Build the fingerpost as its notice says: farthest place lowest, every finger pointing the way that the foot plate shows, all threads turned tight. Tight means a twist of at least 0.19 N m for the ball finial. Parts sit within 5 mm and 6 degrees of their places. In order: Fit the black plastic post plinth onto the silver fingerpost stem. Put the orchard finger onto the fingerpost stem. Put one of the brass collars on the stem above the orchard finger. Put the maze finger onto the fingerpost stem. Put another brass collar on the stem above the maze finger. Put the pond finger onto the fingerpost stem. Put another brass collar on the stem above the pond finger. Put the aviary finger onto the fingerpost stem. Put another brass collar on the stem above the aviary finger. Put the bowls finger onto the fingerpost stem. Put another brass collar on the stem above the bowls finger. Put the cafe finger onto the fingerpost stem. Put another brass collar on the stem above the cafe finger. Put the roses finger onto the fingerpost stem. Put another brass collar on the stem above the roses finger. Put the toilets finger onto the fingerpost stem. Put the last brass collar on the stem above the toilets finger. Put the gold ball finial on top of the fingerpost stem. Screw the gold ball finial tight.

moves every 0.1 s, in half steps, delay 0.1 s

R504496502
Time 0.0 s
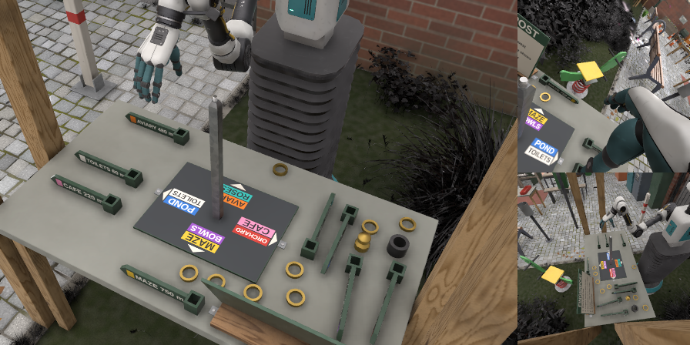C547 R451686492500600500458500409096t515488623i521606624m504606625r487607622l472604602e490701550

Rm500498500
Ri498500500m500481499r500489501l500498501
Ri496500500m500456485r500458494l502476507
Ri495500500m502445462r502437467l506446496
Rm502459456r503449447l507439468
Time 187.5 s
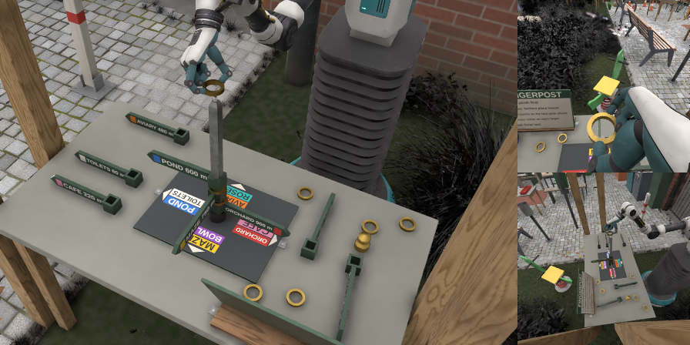C547 R481678479539583460428500431028t516518607i517576607m506545562r490542556l478542551e521689563

hold
hold
R504514504501500498500
R505530507
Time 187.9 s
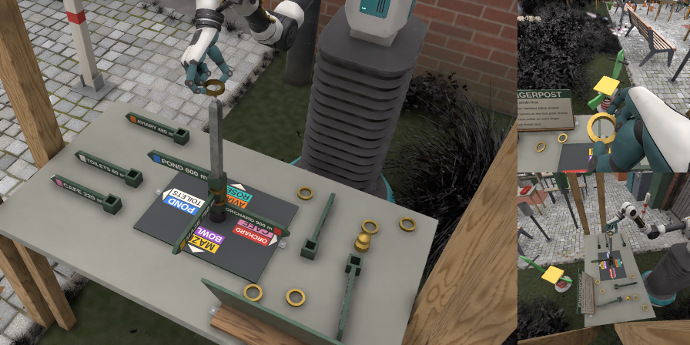C547 R482679479539583460428500431028t516518607i517576607m506545562r490542556l478542551e521690563

R505542507501500498500
R504540504
R504542502
R504542502
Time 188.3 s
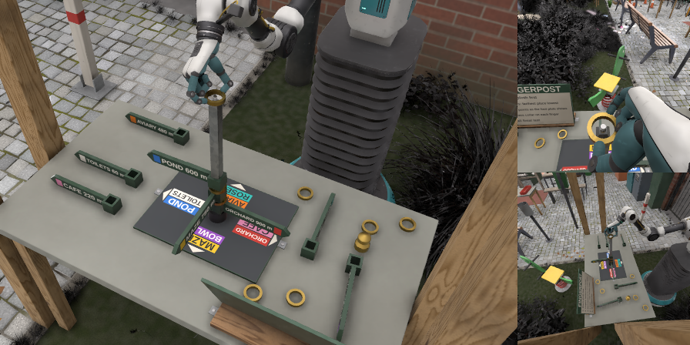C547 R482688480540583460428501431028t516518607i517576607m506545562r490542556l478542551e522697565

R504544502
R504546502
R502556501
R502572501
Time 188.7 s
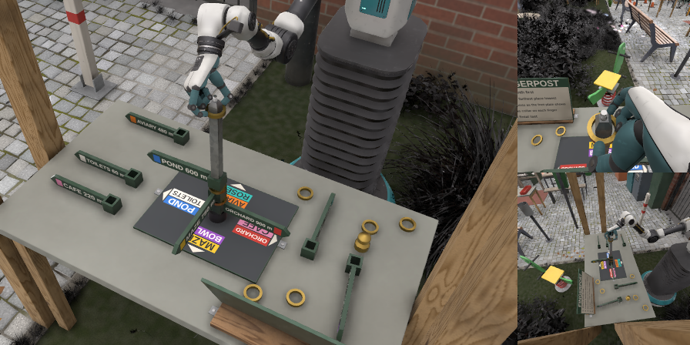C547 R482699480540583460428501431028t516518607i517576607m506545562r490542556l478542551e523704568

R504590502
R504602502
R504608500
R504608500
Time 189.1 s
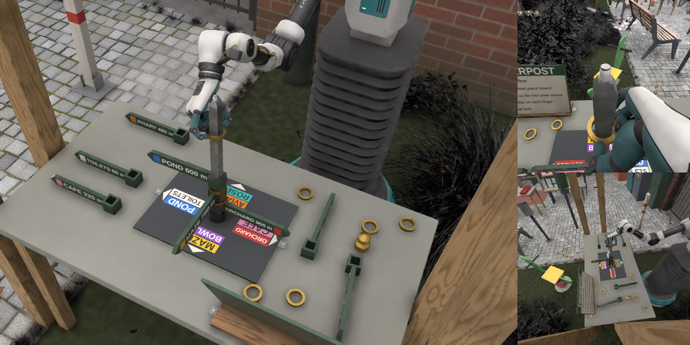C547 R482720479540583460428501431028t516518607i517576607m506545562r490542556l478542551e525715573

R504608502
R504604502
R504596502
R504582502
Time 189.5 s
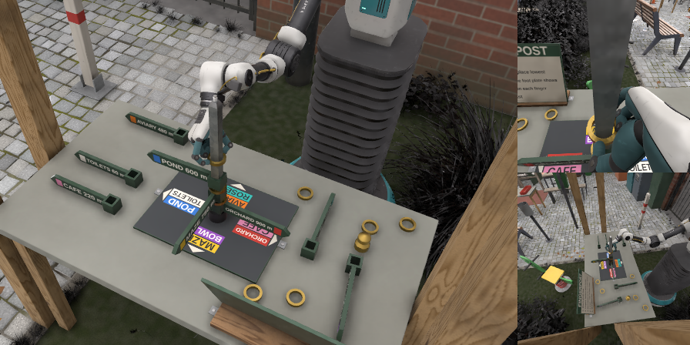C547 R482742479540583461428501431028t516518607i517576607m506545562r490542556l478542551e528723578

R502560501
R504544502
R504520502
hold
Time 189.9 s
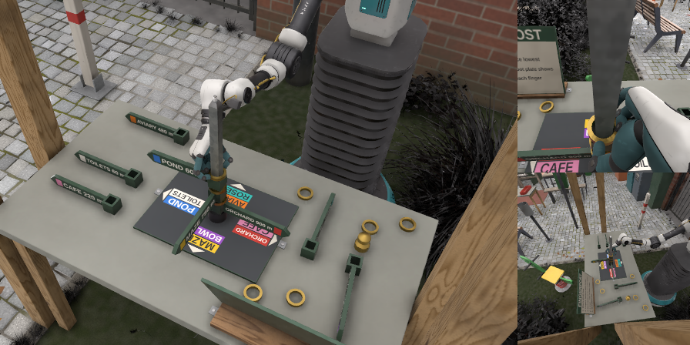C547 R482752480540583460428501431028t517518607i517576607m506545562r490542556l478542551e529725579

R502500501
hold
hold
Rt501508498i501492498r500501499
Rt500503499i500497499r500501500
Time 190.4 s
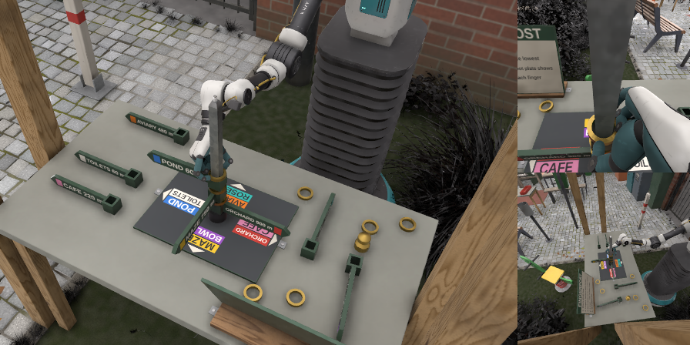C547 R482752479540583460428501431028t517518607i517576607m506545562r490542556l478542551e529725579

Rt499499500i500501500r500499500
Rt499497501i500503502r500499500
Rt498495504i499504505
Rt498493507i499503507m500499505r500498502l500499501
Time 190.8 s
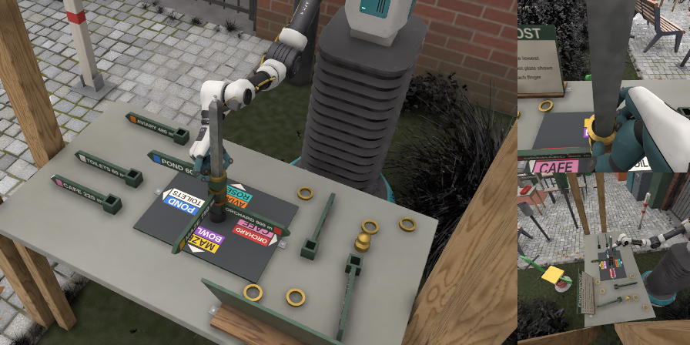C547 R482752480540583460428501431031t517516607i517579609m506545562r490542556l478542551e529725579

R504494502500500500500i499504506m500499506r500499506l500498505
Rt499498503i499502503m500500506r500499505l500499504
Rt500499501m500500506r500500504l500500505
R502494501m500500505r500500502l501499504
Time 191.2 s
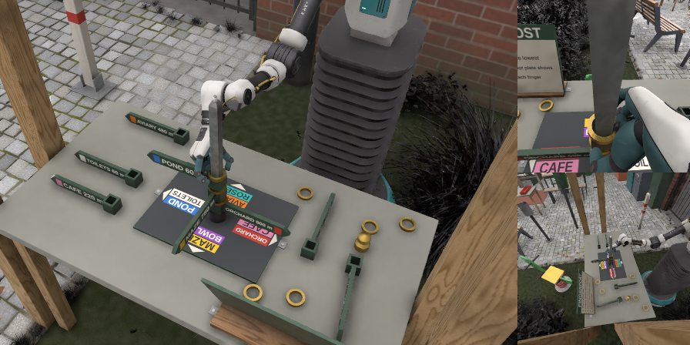C547 R482752480540583460428501431039t515511614i515584615m506544568r490540561l478540555e529725579

R502490501m500499505r500500502l501499504
R496476507m500499504r500500502
R487460516r500500502
R475448537501498503500r500500502
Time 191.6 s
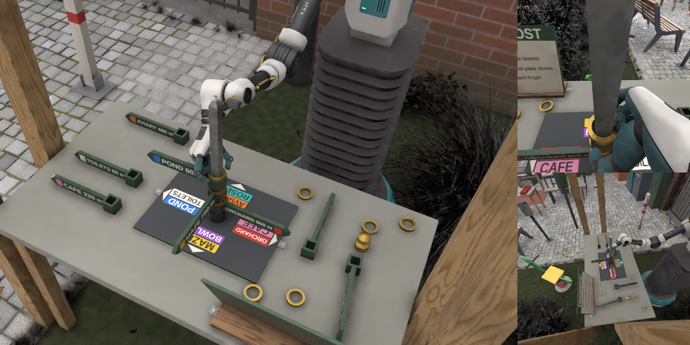C547 R482751480540583461428502431039t515510614i515584615m506543574r490540564l479539559e528725580

R468448560504494504500m500500499
R463468582504490509500r500500501
R464498594507488513500
R463518600509486513500
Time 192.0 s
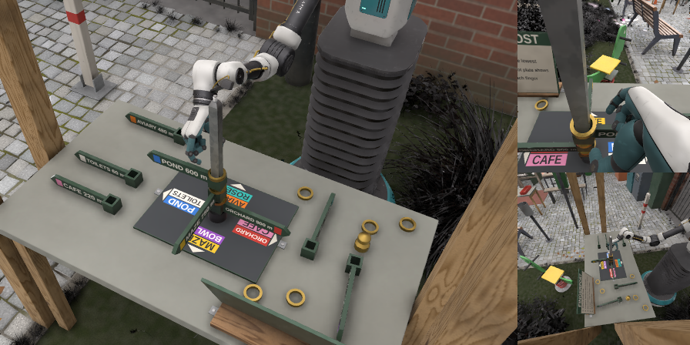C547 R474742493537586464431500428038t515510614i515584615m506543574r490540566l479539559e520728590

R462522599507486513500
R460522598506486514500
R455524598506486514500
R452524597504486513500
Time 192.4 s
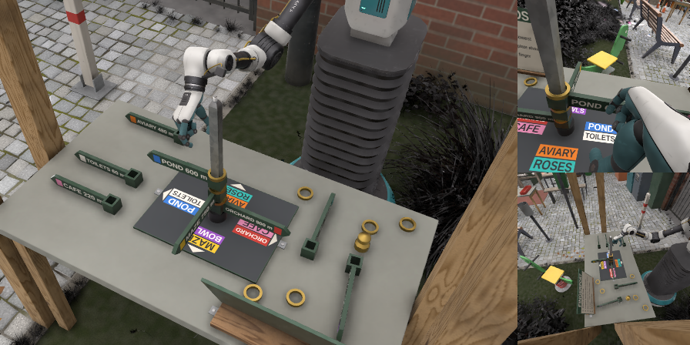C547 R466748514531591472438497421038t515510614i515584615m506543574r490540566l479539559e512732608

R450524596503488513500
R446526594502488514500
R446526591502488514500
R444528590501490512500
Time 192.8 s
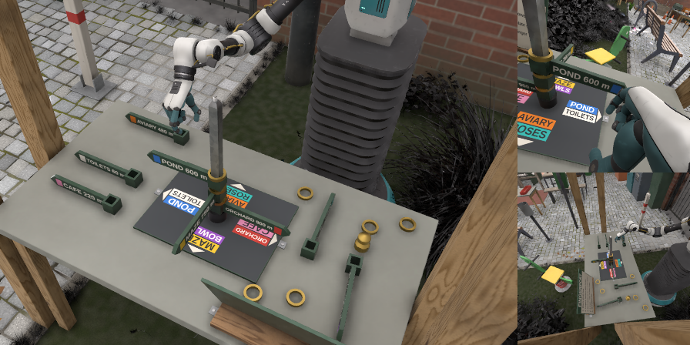C547 R455754533525594477446493416038t515510614i515584615m506543574r490540566l479539559e503729629

R444528590501492512500
R444530590501494512500
R442532589499494511500
R442534589499494511500
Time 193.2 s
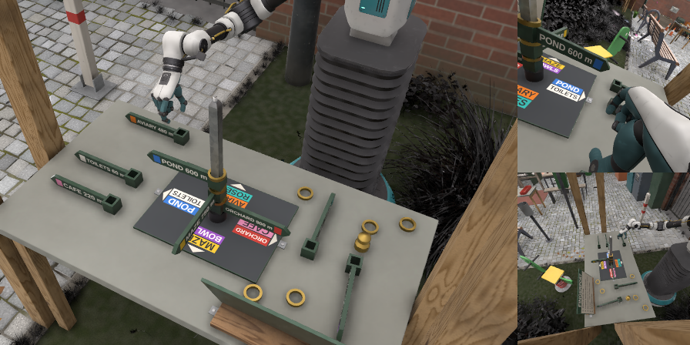C547 R442761552518596479451490413038t515510614i515584615m506543574r490540566l479539559e496720646

R444534586499496511500
R448534581500498509500
R452532574500500509500
R461524561500500509500
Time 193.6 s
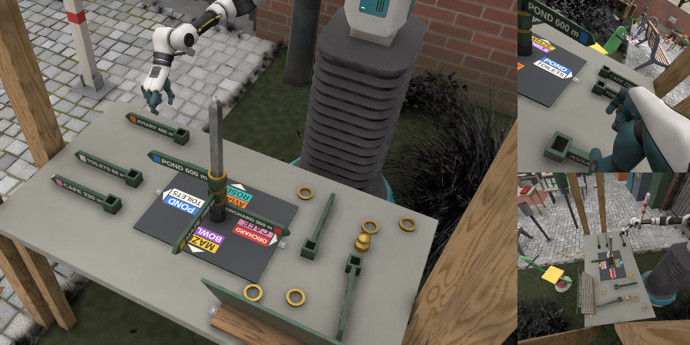C547 R431768569513597478455486412038t515510614i515584615m506543574r490540566l479539559e493713655

R471518544
R486508524501500503500
hold
hold
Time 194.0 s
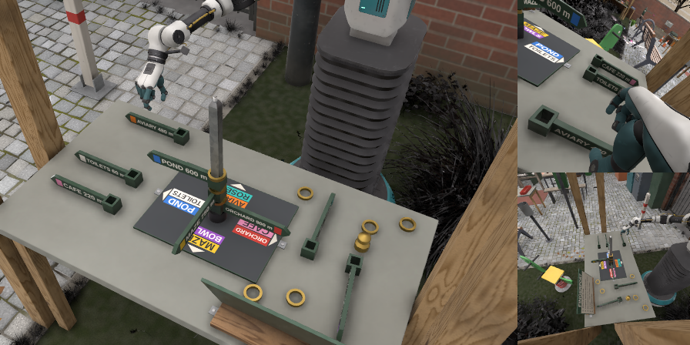C547 R425772577509597478455485412038t515510614i515584615m506543574r490540566l479539559e493711656

hold
Ri500500501m500500501
Rt500496504i501505505m500501509
Rt502489509i504513509m499512533
Rt496483509i506518508m499534546
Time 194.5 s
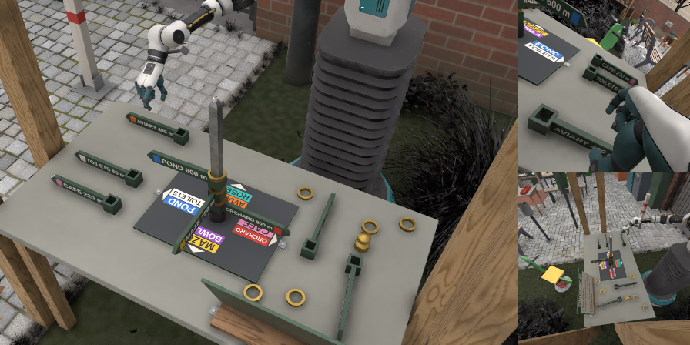C547 R425772577509597479455485412043t516508616i515587619m506543580r490540566l479539559e493711656

Rt497484505i506512504m500554538
Rt501490501i505504501m501549519
Rt502495499i503503499m501531504
Rm501514500
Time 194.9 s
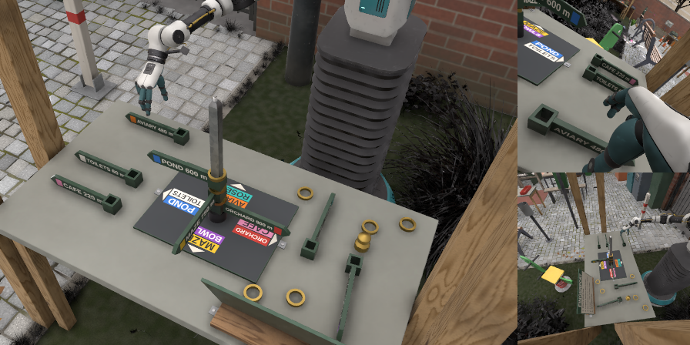C547 R425772577509597479455485412096t515489623i522603625m506598626r490540566l479539559e493711656

Ri501503499
Rt500505501i501497501m500497500
R505510498t500517501i500484501m500489499
R504526496500502500500i500485501m500489500
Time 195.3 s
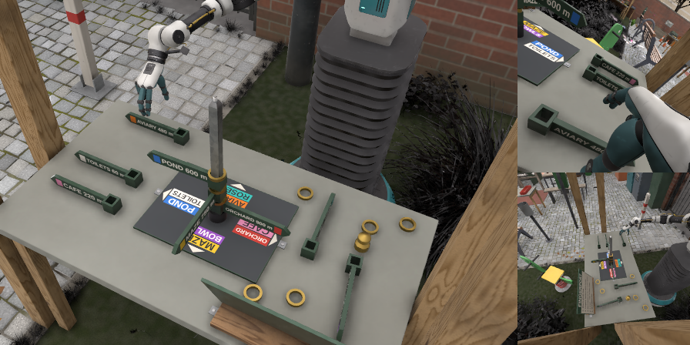C547 R425772577509597479455485412096t515491624i524603625m506603626r490540566l479539559e493712656

R506542492t500512500i500489500m500488500
R508550488499502502500t500513500i500489500m500488500
R509552487t500515500i500488500m500488500
R508548488t500514500i500489500m500488500
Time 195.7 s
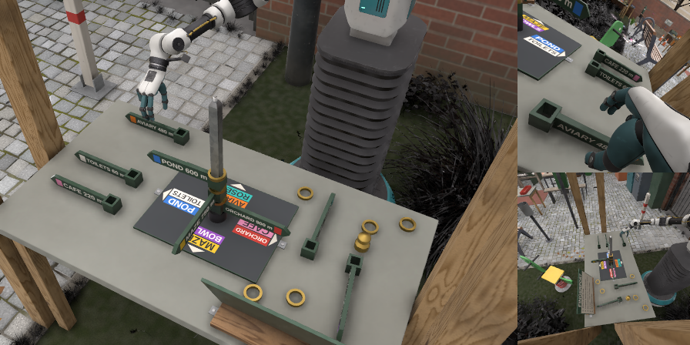C547 R426782575509597478454484413061t515510624i524585626m506587625r490540566l479539559e496719650

R507538490t500504500i500490500m500488500
R506530492t500502500i500495500m500495500
R504516496t500502500i500496500m500495500
Rt500501500m500499500
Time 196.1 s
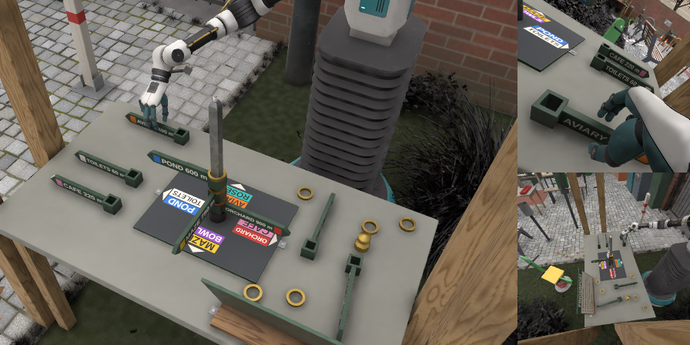C547 R427789573509597478454484413041t515519624i524574626m506576625r490540566l479539559e498722645

Rt500507499i500494499m500495499r500501499l500500499
Rt500501500i500499500m500499500r500500501l500500501
Ri500501500m500499500r500500501
Rl500500501
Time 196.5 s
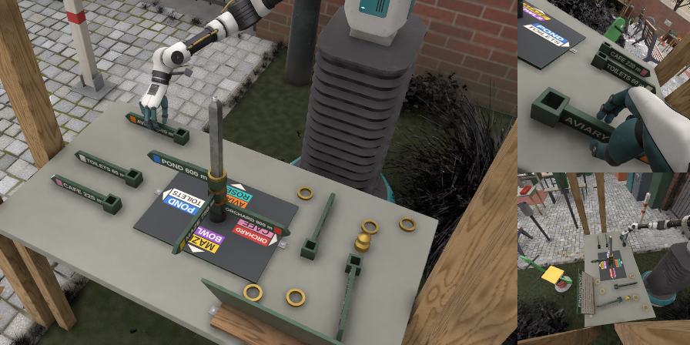C547 R427790573508597478454484413033t515523624i524570625m506572625r490540566l479539559e498723644

hold
hold
R502494501
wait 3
Rt501512500i498494501m498493501
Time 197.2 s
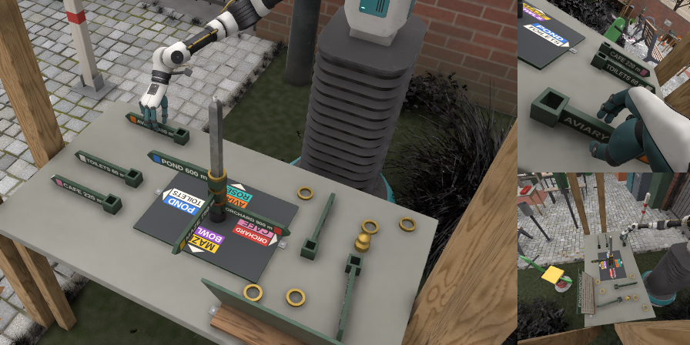C547 R426790573508597478454484413036t515521624i524572625m506573625r490540566l479539560e498723644

Rt502522497i498487496
Rt503524495i499486496m498493501
Rt504524493i499487496m499492500
Rt504523491i499487495m500492499
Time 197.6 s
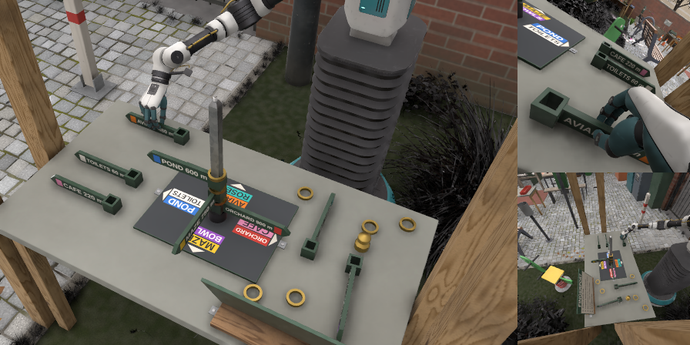C547 R426790573508597478454484413008t517540622i522563624m504564626r490540566l479539560e498723644

Rt504525489i499487495m500491499
Rt503528485m501491498
Rm501490498
Rt503527486m501489497
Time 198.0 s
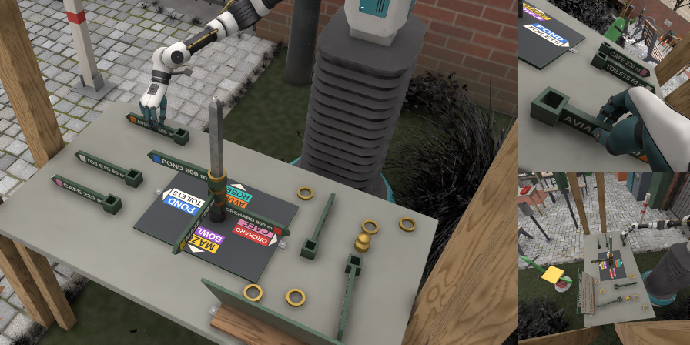C547 R426790573508597478454484413006t518543622i523564624m504564628r490540566l479539560e498723644

Rt503525486
hold
hold
R504476500
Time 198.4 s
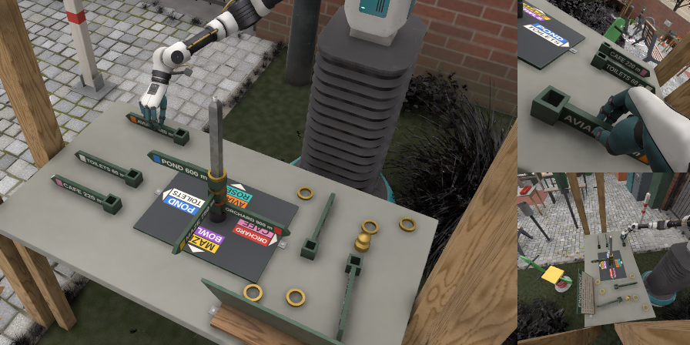C547 R426790573508597478454484413006t518543622i523564624m504563629r490540566l479539560e498723645

R504454500501502498500
R504430497503504499500
R507420499505506498500
R510424498509512496500
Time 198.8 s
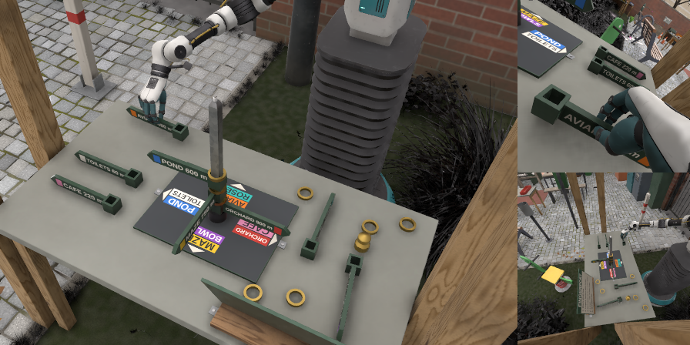C547 R427779573509598480452487413006t519543622i523565624m504563629r490540566l479539560e496718651

R512436499512518495500
R509444504514522494500
R504446511514526494500
R496442512512528495500
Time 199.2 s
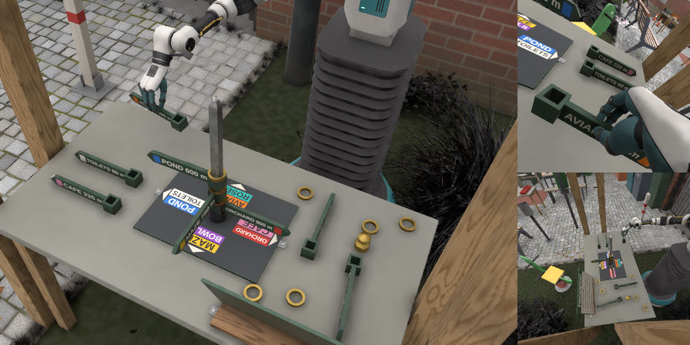C547 R428768574510599488439497421006t519543622i523565624m504563629r490540566l479539560e494713656

R494442513508528497500
R493448510504524500500
R496458509502518501500
R498474504
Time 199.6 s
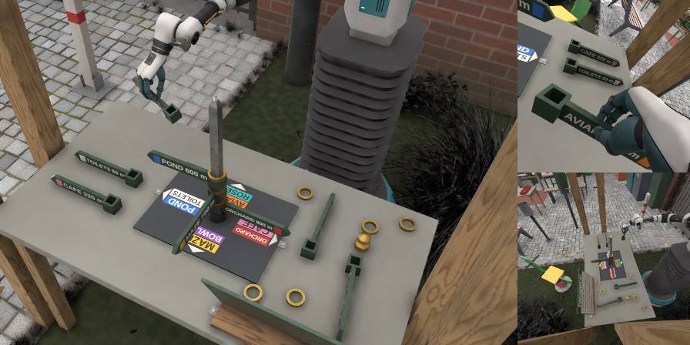C547 R426759576509599490427500432005t519543622i523565624m504563629r490540566l479539560e492707660

hold
hold
hold
hold
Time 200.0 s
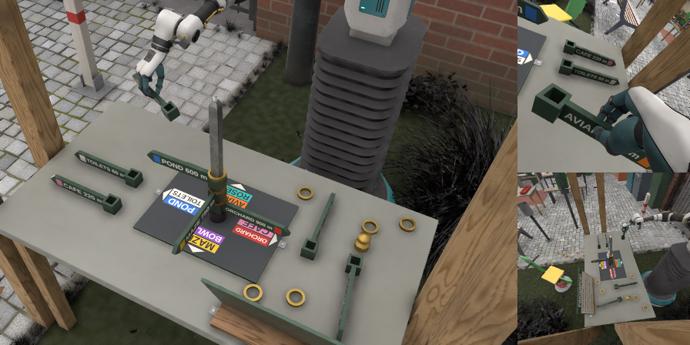C547 R426758576509599490426500433005t519544622i523565624m504563629r490540566l479539560e491706660

B500503501
B501512504
B502525509
B503537514
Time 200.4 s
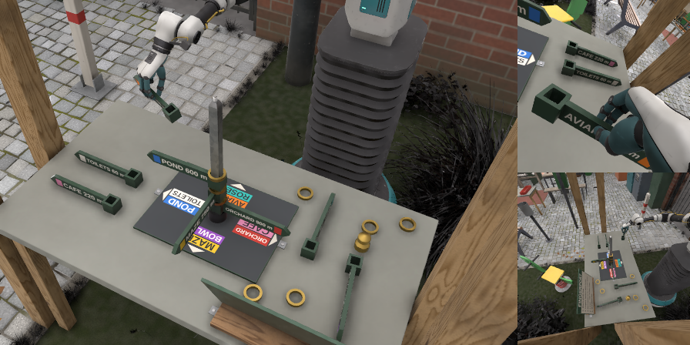C547 R430759572510599490427500432005t519544622i523565624m504563629r490540566l479539560e495706656

B504548518
B504556520
B505562522
B505564524
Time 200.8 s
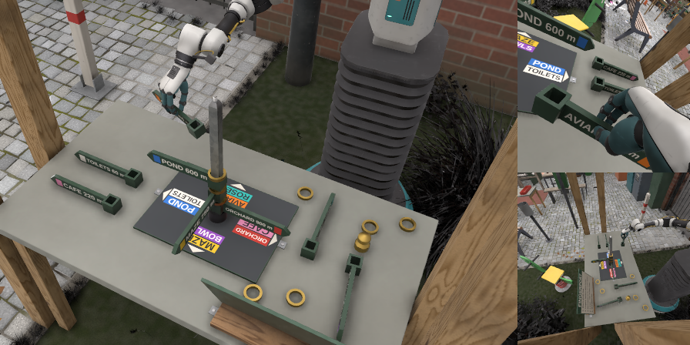C547 R454758550510599491431500427005t519544622i523565624m504563629r490540566l479539560e513706638

B504562523
B504559522
B504554520
B503545517
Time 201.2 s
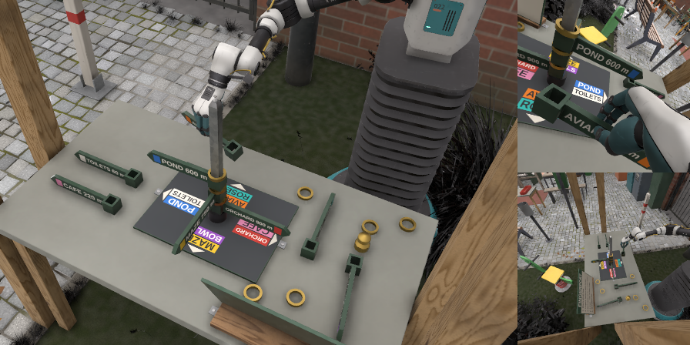C547 R482758527510599492436500423005t519544622i523565624m504563629r490540566l479539560e535706620

B502534513
B502522508
hold
hold
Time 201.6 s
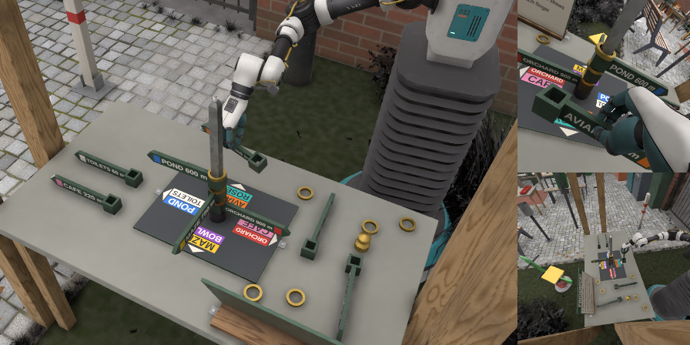C547 R493758519510599492438500421005t519544622i523565624m504563629r490540566l479539560e544706612

hold
hold
hold
hold
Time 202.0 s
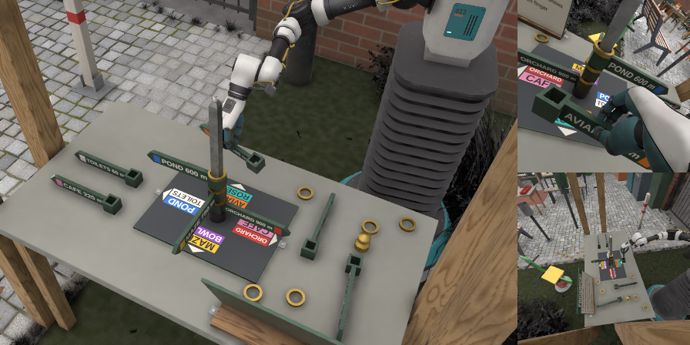C547 R492758519511599492438500421005t519544622i523565624m504563629r490540566l479539560e543706613

hold
hold
hold
R516482490
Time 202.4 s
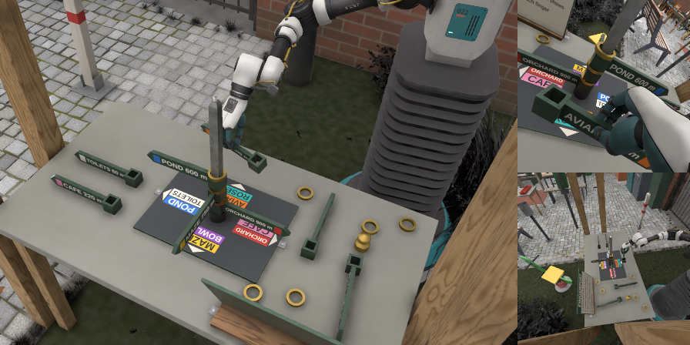C547 R492758519511599492438500421005t519544622i523565624m504563629r490540566l479539560e543706613

R535466475499504502500
R551448461500508504500
R556434450500516504500
R551420443500522504500
